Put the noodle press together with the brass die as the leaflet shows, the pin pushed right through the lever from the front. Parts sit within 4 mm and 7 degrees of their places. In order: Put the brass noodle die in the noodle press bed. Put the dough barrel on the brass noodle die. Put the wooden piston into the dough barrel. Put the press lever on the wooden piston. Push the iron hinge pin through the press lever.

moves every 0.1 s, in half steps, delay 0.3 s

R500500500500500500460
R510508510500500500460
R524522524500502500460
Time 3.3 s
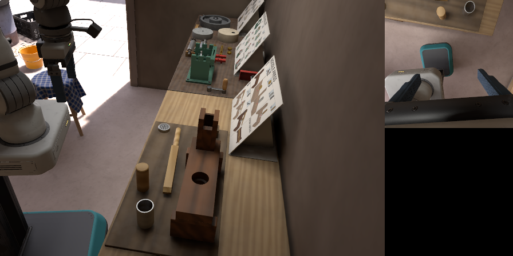C535 R431596427500600501511501401110e353527479

R540536542500504500464
R555548556500504500500
R563554563500504500500
R566558565501504498500
R566558565501506498500
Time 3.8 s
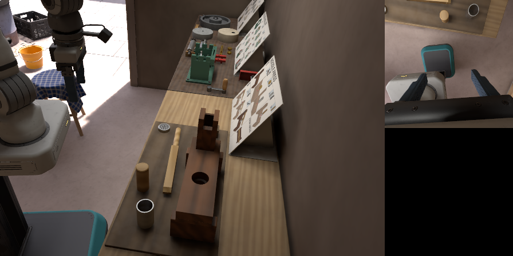C535 R440604437500600500509500400071e356527476

R566558565
R570558563501504498500
R571558562501506498500
R571556562501506498500
R571556562501506498500
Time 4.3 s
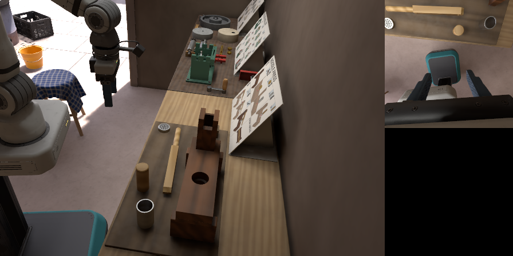C535 R456618452500600500505500400067e370526470

R572558560501506498500
R574560559
R575558557501504498500
R576558555501506498500
R577558554501506498500
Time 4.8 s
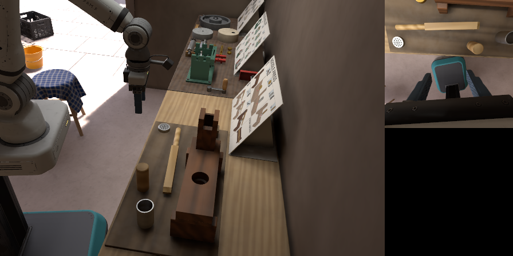C535 R474633468499600500500500400067e392529470

R578558552501506498500
R581558549501506498500
R582560548500506500500
R584562542500506500500
R585562537500506497500
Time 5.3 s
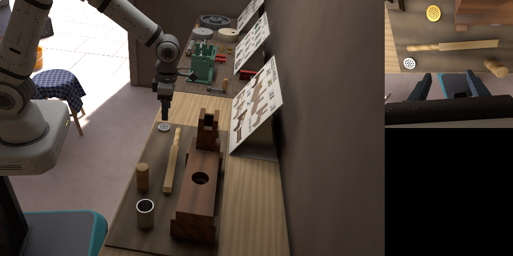C535 R494649482499600500495500400067e416539475

R587562529500506497500
R588562521501506498500
R585566506501506498500
R576570489
R556564481501504498500
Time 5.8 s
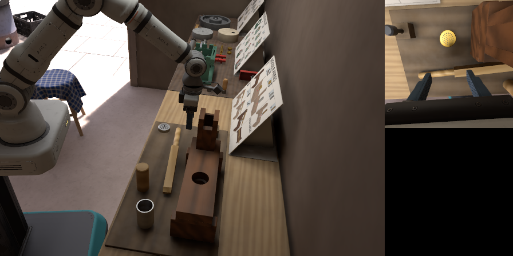C535 R516665491499600500490500401067e438556481

R532554482
R513534487
R503514492
R501502498
hold
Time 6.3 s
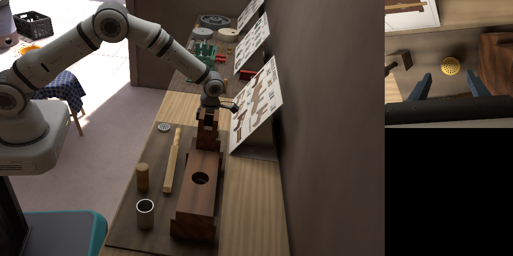C535 R527680488499600500487500401067e450570480

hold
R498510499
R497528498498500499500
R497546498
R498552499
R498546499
